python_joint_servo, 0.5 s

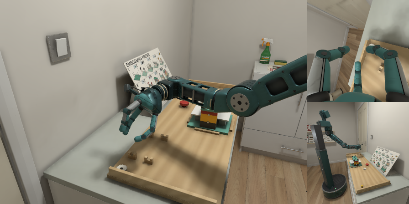R joints 54 42 49 90 -91 90, 563 -281 152, 61 46 -64, -51 -39 -77, 48, tips 0 -32 152, 28 16 152, -28 16 153. Torso joints 677. Base. Camera 569 315 528, -13 -90 -42, -99 14 -1
arm.servo_j([0.935, 0.728, 0.849, 1.573, -1.583, 1.574])
arm.gripper.move(0.048)
arm.move_thumb(0.000, -0.032, 0.152)
arm.move_index(0.028, 0.016, 0.152)
arm.move_middle(-0.028, 0.016, 0.153)
torso.move(0.677)
base.move(0.000, 0.000, 0.000)

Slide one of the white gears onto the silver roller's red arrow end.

arm.servo_j([0.935, 0.723, 0.879, 1.573, -1.583, 1.598])
arm.move_index(0.028, 0.016, 0.153)
arm.move_middle(-0.028, 0.017, 0.153)
torso.move(0.625)
